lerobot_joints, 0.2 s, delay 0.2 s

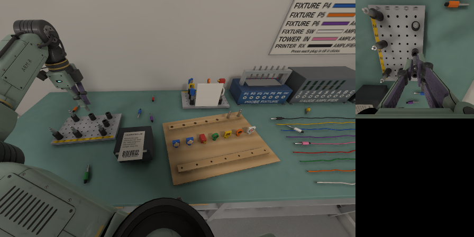R joints -63 107 78 69 -103 -107 87, 756 259 117, 0 -1 -100, 99 -13 0, 9. Torso joints 568. Base. Camera 235 -20 451, 69 -18 -70, -25 -97 0
{"j1.pos": -62.6, "j2.pos": 107.0, "j3.pos": 77.5, "j4.pos": 69.2, "j5.pos": -102.6, "j6.pos": -107.3, "j7.pos": 86.8, "grip.pos": 7, "t1.pos": 567.9, "forward.pos": 0.0, "left.pos": 0.0, "turn_left.pos": 0.0}

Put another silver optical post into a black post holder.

{"j1.pos": -62.6, "j2.pos": 106.9, "j3.pos": 77.7, "j4.pos": 69.4, "j5.pos": -102.0, "j6.pos": -107.1, "j7.pos": 86.7, "grip.pos": 0, "t1.pos": 568.0, "forward.pos": -0.2, "left.pos": 0.0, "turn_left.pos": 0.0}
